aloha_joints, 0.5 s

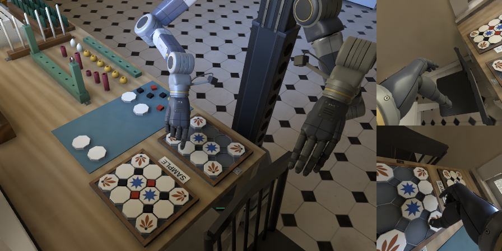R joints 17 51 -83 86 35 -59 25, 477 75 49, 0 0 -100, 72 70 0, 45, tips 15 5 125, 15 87 125, 6 43 74, -10 41 65, -22 40 58. L joints 73 45 -39 112 42 -104 4, 422 421 230, 0 0 -100, -98 -19 0, 96, tips 15 12 123, 21 -106 124, 4 -106 125, -13 -107 122, -28 -104 102. Torso joints 603. Base. Camera 952 539 741, -53 -49 -69, -71 71 4
[1.279, 0.794, -0.679, 1.953, 0.730, -1.815, 0.062, 1.00, 0.015, 0.012, 0.123, 0.021, -0.106, 0.124, 0.004, -0.106, 0.125, -0.013, -0.107, 0.122, -0.028, -0.104, 0.102, 0.289, 0.881, -1.440, 1.508, 0.607, -1.035, 0.440, 0.47, 0.015, 0.005, 0.125, 0.015, 0.087, 0.125, 0.006, 0.043, 0.074, -0.010, 0.041, 0.065, -0.022, 0.040, 0.058, 0.603, 0.000, 0.000, 0.000]

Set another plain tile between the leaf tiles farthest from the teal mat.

[1.279, 0.794, -0.679, 1.952, 0.730, -1.814, 0.061, 1.00, 0.015, 0.012, 0.123, 0.021, -0.106, 0.124, 0.004, -0.106, 0.125, -0.013, -0.107, 0.122, -0.028, -0.104, 0.102, 0.741, 0.847, -1.564, 1.729, 0.708, -1.050, 0.241, 0.47, 0.015, 0.006, 0.125, 0.015, 0.087, 0.125, 0.006, 0.044, 0.073, -0.010, 0.040, 0.066, -0.021, 0.039, 0.060, 0.603, 0.000, 0.000, 0.000]
